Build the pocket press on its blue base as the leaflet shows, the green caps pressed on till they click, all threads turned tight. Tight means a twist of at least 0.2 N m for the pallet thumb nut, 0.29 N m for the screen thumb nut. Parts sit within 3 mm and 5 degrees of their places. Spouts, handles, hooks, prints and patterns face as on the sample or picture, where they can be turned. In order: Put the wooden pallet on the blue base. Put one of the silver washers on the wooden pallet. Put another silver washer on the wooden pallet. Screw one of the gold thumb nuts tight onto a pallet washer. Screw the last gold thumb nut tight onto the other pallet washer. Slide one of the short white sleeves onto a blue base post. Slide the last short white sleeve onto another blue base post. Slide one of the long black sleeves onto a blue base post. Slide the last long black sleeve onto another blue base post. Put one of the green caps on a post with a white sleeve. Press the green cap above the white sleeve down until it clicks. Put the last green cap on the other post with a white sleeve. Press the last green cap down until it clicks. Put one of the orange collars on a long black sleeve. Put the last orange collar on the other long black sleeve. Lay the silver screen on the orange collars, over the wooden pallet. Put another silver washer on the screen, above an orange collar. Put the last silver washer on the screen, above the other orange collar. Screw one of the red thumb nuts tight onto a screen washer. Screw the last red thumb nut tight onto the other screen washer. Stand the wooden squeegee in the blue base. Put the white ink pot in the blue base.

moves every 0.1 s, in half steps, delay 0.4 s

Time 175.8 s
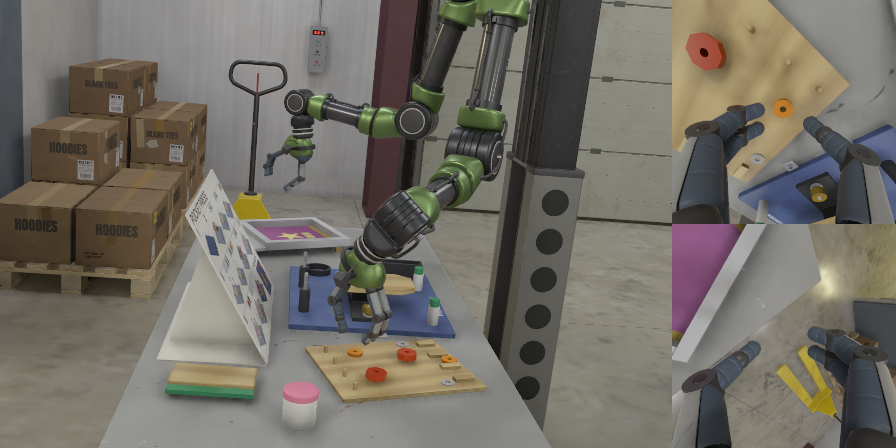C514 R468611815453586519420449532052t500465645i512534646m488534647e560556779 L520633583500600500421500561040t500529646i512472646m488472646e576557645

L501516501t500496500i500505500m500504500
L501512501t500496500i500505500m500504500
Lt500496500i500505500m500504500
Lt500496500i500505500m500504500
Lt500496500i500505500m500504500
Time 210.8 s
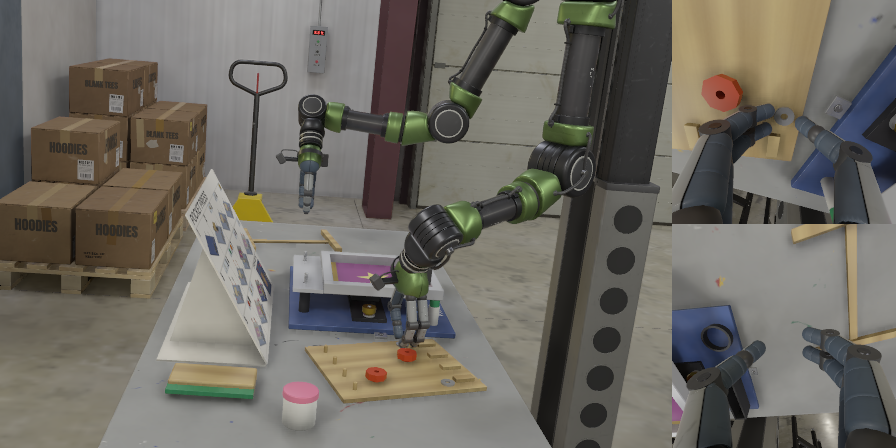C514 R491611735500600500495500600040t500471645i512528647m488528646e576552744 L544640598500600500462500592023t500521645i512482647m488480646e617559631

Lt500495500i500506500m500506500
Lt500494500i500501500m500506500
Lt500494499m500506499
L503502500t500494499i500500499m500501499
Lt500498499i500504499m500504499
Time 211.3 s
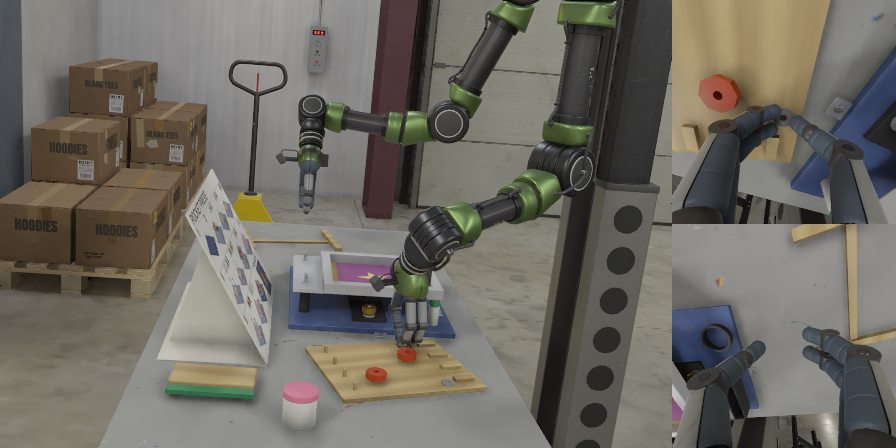C514 R491611735500600500495500600040t500471645i512528647m488528646e576552744 L543640598500600500462500592009t500514646i512489647m488487647e617559631

L503502500t500495498i500507498m500506498
L503496500t500494497m500507497
L500486503
L493468513i500507497
L484450526500502500500t500495498i500505498m500505498
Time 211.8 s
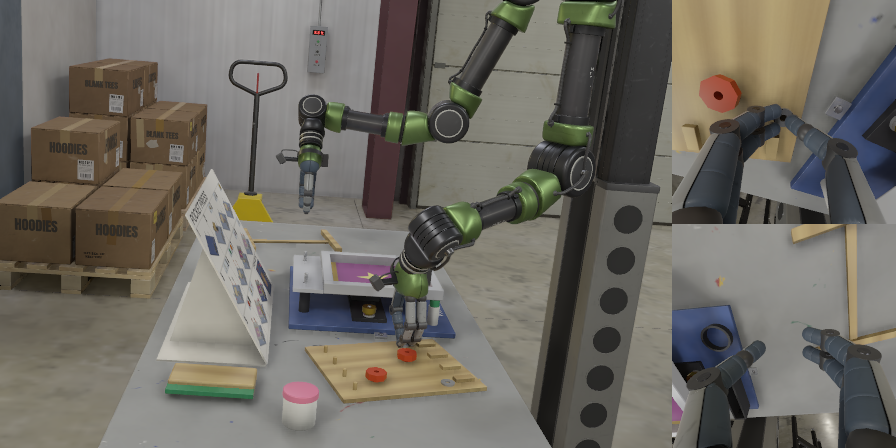C514 R491611735500600500495500600040t500471645i512528647m488528646e576552744 L543640598500600500462500592004t500510646i512489647m488489648e617559631

L474434542500506500500
L466426556500508500500
L462422563500510500500
L458420567501510501500
L454424572501510501500
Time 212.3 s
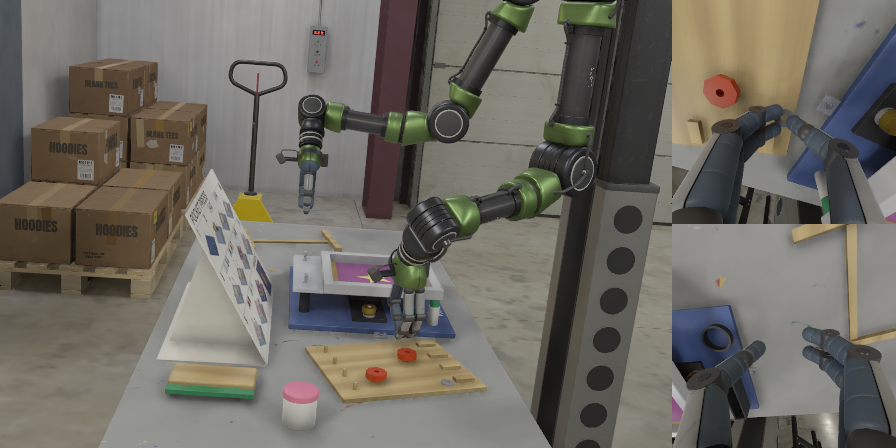C514 R491611735500600500495500600040t500471645i512528647m488528646e576552744 L542635600500600500462500593004t500511646i512490648m488490647e618559632

L447432579503510500500
L440448592503512500500
L430466605501514499500
L423480615500516500500
L419488622501518501500t500494498i500506498m500506498
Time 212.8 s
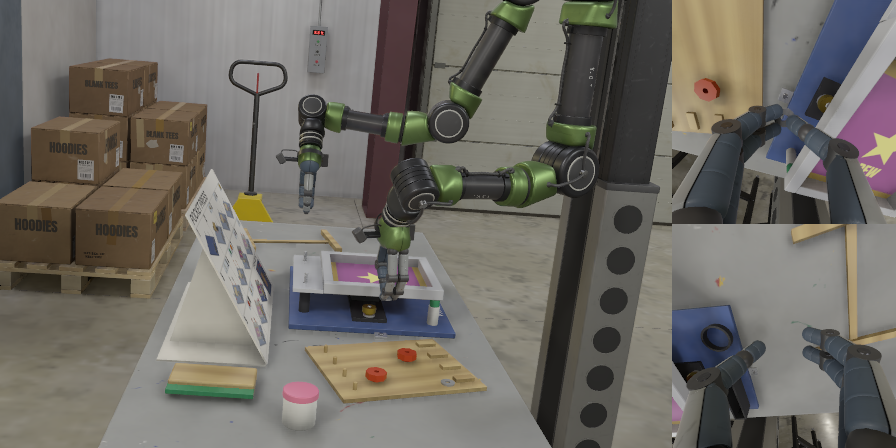C514 R491611735500600500495500600040t500471645i512528647m488528646e576552744 L534620613500600500468500595004t500511646i512490648m488490647e619559632

L419492625501518501500
L418494626501518501500t500493497i500506497
L417496625501518501500
L418496624501516501500
L419496622501516501500
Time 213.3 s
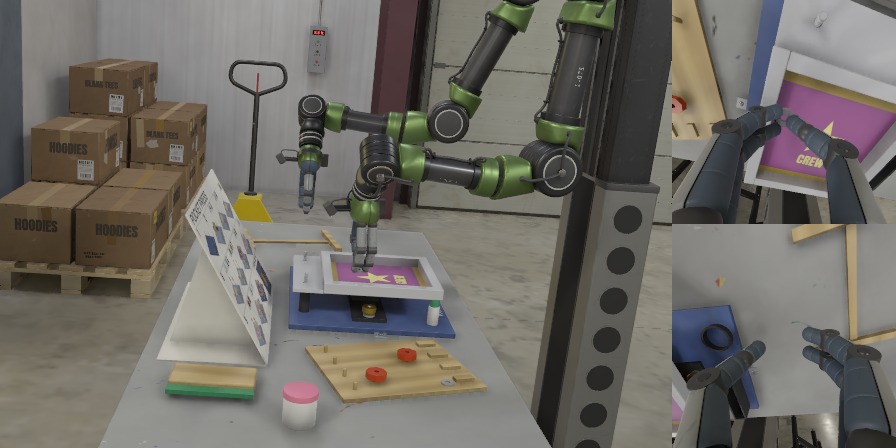C514 R491611735500600500495500600040t500471645i512528647m488528646e576552744 L520615634500600500478500598004t500511646i512490648m488490647e610559630

L423494618501516501500
L436494599501514501500
L452496576501510501500
L473496546501506501500
Lt500495498i500505498m500505498
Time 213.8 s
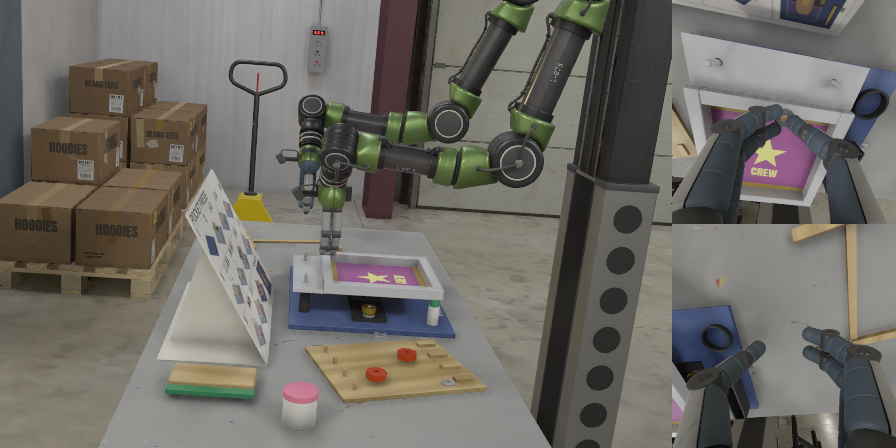C514 R491611735500600500495500600040t500471645i512528647m488528646e576552744 L503614658500600500489500599004t500511646i512490647m488490647e593556632

hold
L500498500
hold
hold
L499502499
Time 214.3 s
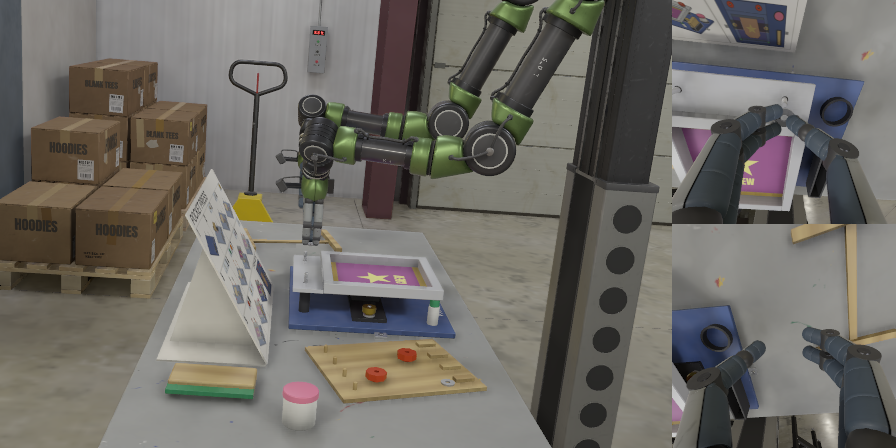C514 R491611735500600500495500600040t500471645i512528647m488528646e576552744 L495614670500600500495500600004t500511646i512490647m488490647e582552637

L497506497501500499500
L494514497504500498500
L493518496
L493522496504500498500
L493520496504500498500
L497518497
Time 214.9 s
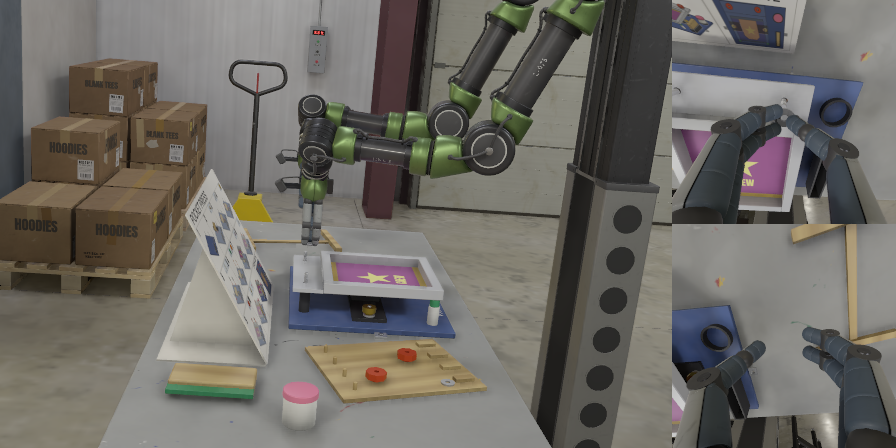C514 R491611735500600500495500600040t500471645i512528647m488528646e576552744 L495614670500600500495500600004t500511646i512490647m488490647e581552637

L499514499
L503512500
L503508500
hold
hold
